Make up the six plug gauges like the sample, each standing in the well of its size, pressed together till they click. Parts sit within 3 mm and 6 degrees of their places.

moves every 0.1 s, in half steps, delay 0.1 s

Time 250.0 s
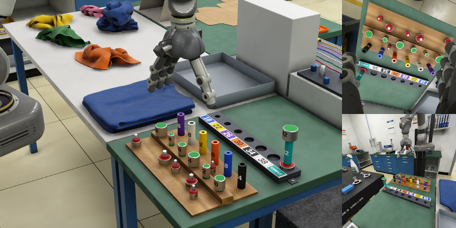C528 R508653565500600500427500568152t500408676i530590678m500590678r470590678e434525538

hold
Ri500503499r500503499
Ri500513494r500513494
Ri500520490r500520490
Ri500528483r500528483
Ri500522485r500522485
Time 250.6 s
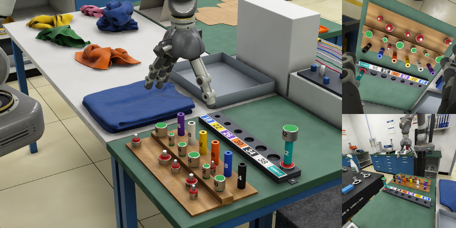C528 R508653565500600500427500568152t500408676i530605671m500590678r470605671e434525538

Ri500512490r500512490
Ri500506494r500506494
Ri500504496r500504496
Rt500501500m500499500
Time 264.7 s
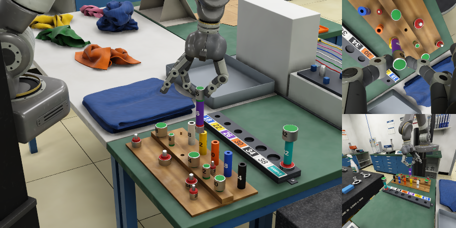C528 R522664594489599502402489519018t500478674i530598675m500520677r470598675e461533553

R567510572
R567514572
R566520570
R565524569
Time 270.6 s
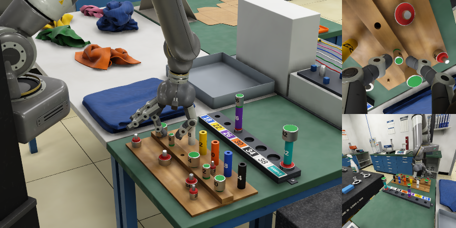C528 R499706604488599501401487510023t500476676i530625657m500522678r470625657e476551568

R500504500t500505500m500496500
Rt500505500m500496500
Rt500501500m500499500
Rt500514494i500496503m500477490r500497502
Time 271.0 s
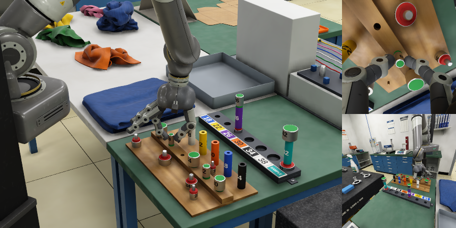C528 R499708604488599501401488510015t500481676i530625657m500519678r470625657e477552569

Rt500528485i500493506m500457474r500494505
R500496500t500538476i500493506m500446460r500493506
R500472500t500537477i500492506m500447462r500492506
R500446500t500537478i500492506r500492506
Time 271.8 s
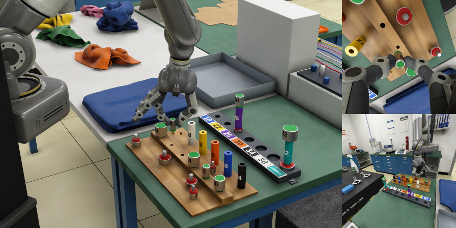C528 R501693602489599501401489511010t500483674i530608669m500517677r470609669e470543564

R577470434500508500500i500492505r500492505
R582478430501508498500i500493504r500492504e513502463
R580484429501508498500
R580486429498506499500
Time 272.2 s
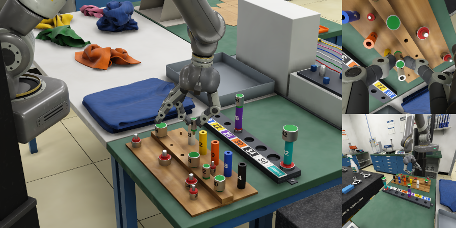C528 R518687587489599502402489516010t500483674i530600675m500517677r470599675e472541554

R582490430498506499500i500498501r500496501
R577492434499508497500
R562494445499506497500
R543496462498504499500
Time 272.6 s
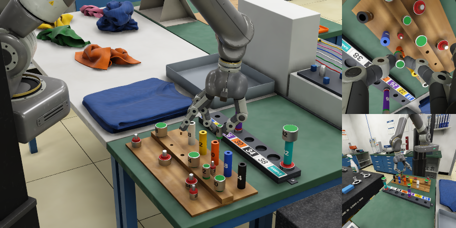C528 R535684572490599502403490522010t500483674i530598675m500517677r470594676e477545547

R524498480e509510484
hold
hold
hold
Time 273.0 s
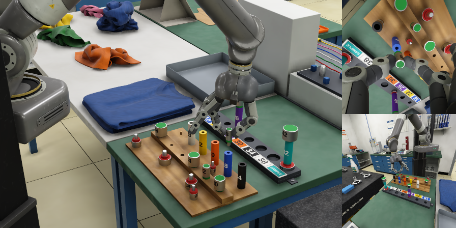C528 R540684568490599502403490523010t500483674i530598676m500517677r470594676e479547543

hold
hold
R500516500502500501500
R502532501503500502500e521522488
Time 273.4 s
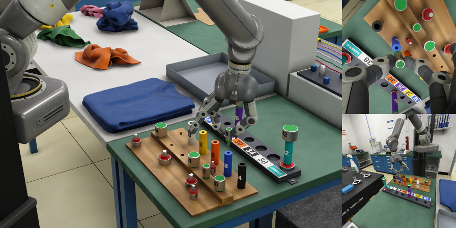C528 R540684568490599502403490523010t500483674i530598676m500517677r470594676e479547543

R503532499e521524483
R501526498e516518487
R498526499e513518495
R499530502
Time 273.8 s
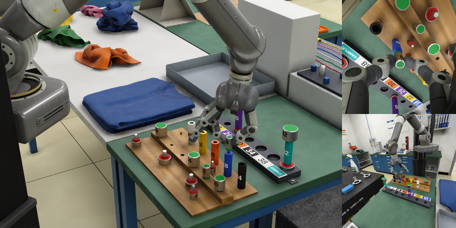C528 R540691568489599503403488523010t500483674i530598676m500517677r470594676e483552541

R502534501
R500534500
R497536501
R497532501
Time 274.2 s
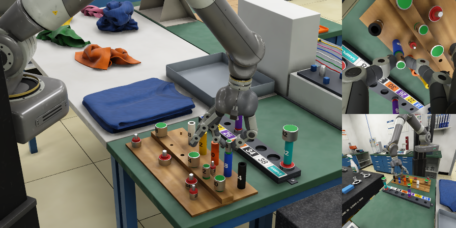C528 R540695568490599503403489523010t500485673i530598676m500518676r470594676e485555541

hold
hold
R496508499
R494486501
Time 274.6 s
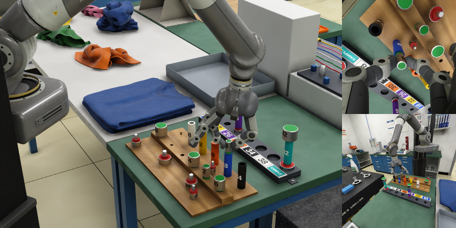C528 R540695568489599503403489523010t500486672i530598676m500519677r470594676e485555541

R496456502
R494426501
R474428502500498500500
R454446507499494502500
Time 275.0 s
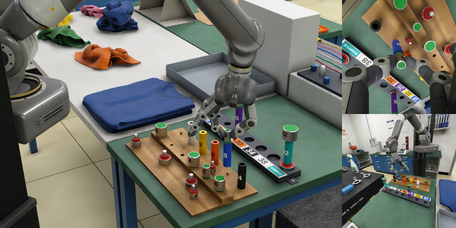C528 R539684569490599503403489522010t500485673i530597676m500518677r470594676e480549540

R452464510
R460480509500496500500
R476492503
hold
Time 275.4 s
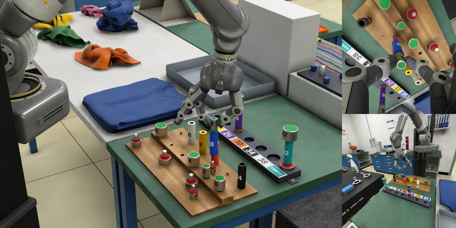C528 R529677570489599502402489519010t500485673i530597676m500518677r470594676e472540540

hold
hold
hold
R503518499501500503500
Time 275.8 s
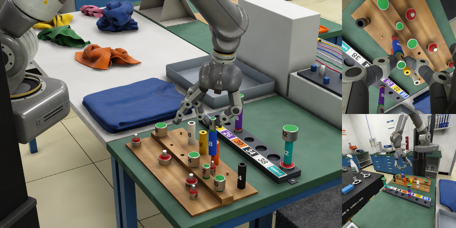C528 R529677570489599502402489519010t500485673i530597676m500518677r470594676e472540540

R503534499
R503534499
R500526500
R498526499
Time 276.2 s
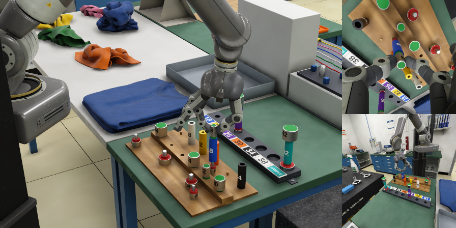C528 R530684570488599503403487519010t500485673i530597676m500518677r470594676e475543540

R500532500
R500536500
R498532499
R497534498
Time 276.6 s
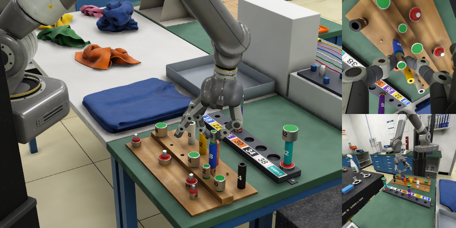C528 R530688570488599503403488519010t500486672i530597676m500519677r470594676e478546541

hold
Rt500532482i500499500
R496530499
R496526499
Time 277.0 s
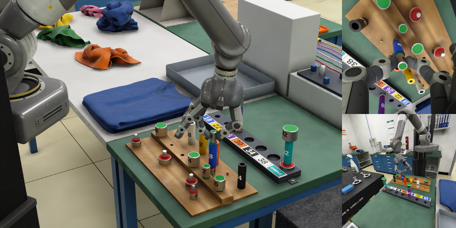C528 R530688570488599503403488519009t500487671i530597676m500520677r470594676e479547540

R496506499i500498500m500443461
R497480498
R498444499
R501410503
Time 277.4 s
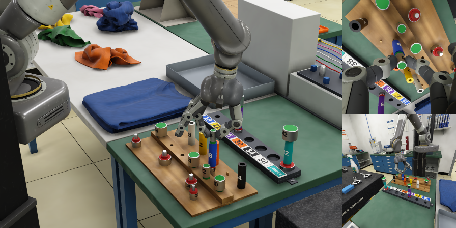C528 R529686570487599503403487519010t500486672i530594676m500519678r470594676e477546540

R499406512
R502420528
R506446558500498500500
R510470584500496500500
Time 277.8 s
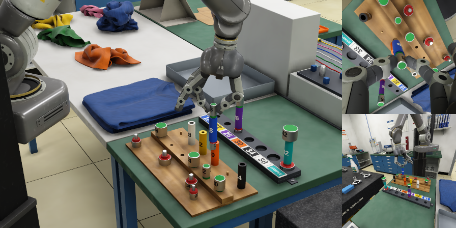C528 R530667574488599503403488519010t500486672i530594676m500519678r470594676e468537540

R511490597
R511502600500496500500
R510508599
R508512598500498500500
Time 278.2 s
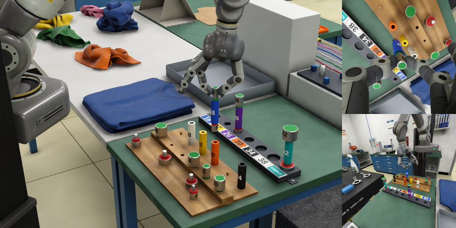C528 R532665596488599502402488516010t500486672i530594676m500519678r470594676e471540549

R508516598500496500500
R510518599
R511520597501496498500
R510522594
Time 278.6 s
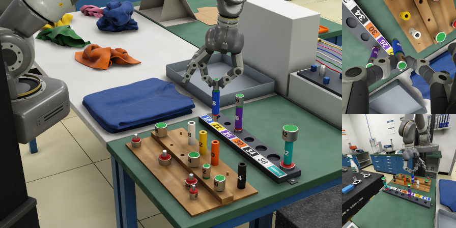C528 R534669617487599501402487514010t500486672i530594676m500519678r470594676e477549561

R509524596503498499500
R510526594503496499500
R509526593
R508524588501498498500
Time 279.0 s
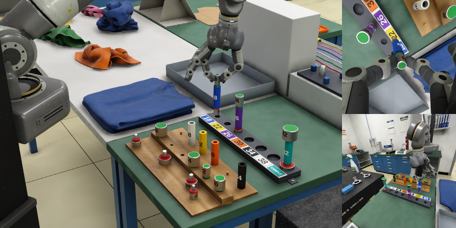C528 R537675638487599502402487511010t500486672i530594676m500519678r470594676e481561574

R506520569
R504516547501498498500
R504506522
hold
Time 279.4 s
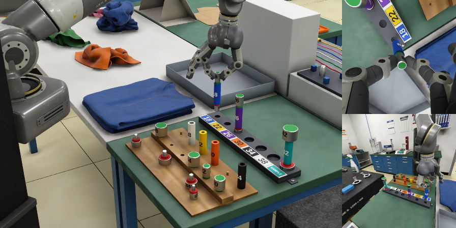C528 R538679652487599501401487510010t500486672i530594676m500519678r470594676e483573585

hold
hold
hold
hold
R500514500
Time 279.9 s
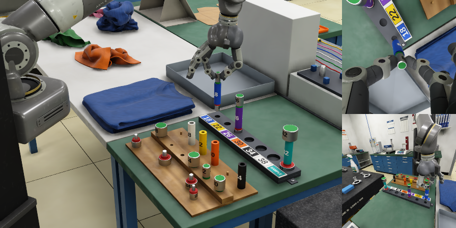C528 R538679652488599502401488510010t500486672i530594676m500519678r470594676e482573585

R503528499
R503532499
R500524500
R498520499
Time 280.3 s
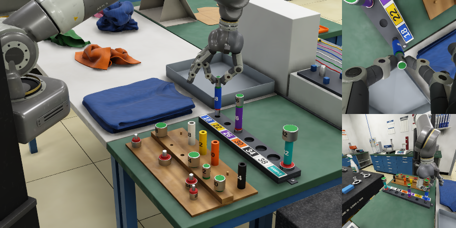C528 R538684652488599502401488510010t500486672i530594676m500519678r470594676e484576586

R500520500
R500514500t500533480m500444461
hold
hold
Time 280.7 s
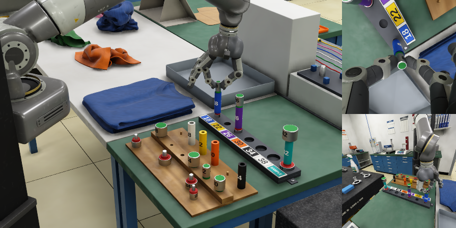C528 R538687652488599502401488510010t500486672i530594676m500519678r470594676e484578586

hold
R500502500t500526487m500455474
R500498500t500509496m500483494
Rt500499500m500500501
Rt500498500m500502500
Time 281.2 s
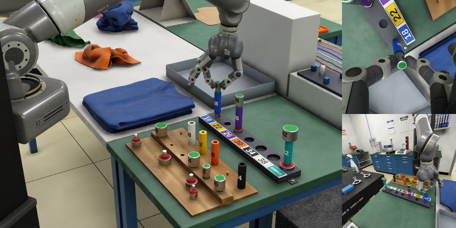C528 R538687652488599502401488510011t500486673i530594676m500520678r470594676e484578586

Rt500497500m500502499
Rt500496500m500503499
Rt500491501i500514493m500504499r500514493
Rt500490502i500520489r500517491
Rt500492502m500502500r500521488
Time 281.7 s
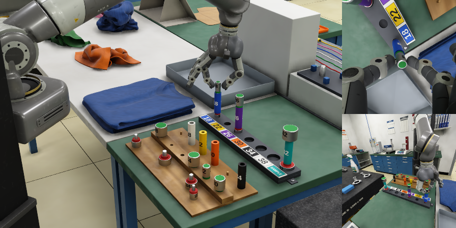C528 R538687652488599502401488510023t500479673i530601673m500525678r470601673e484578586

Rt500495502i500517488r500515490
R500496500t500495501m500502500r500512491
R500472500t500496501i500509493r500509493
R498448499i500505496r500506495
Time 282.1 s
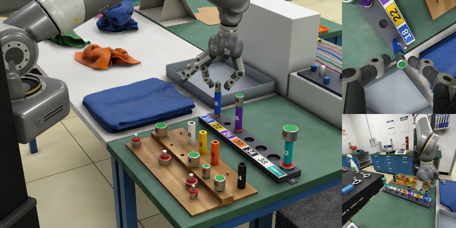C528 R538686652488599502401488510032t500472675i530620660m500527678r470620661e484578586

R499432497
R498434492r500501499
R495458468i500501499
R490486437
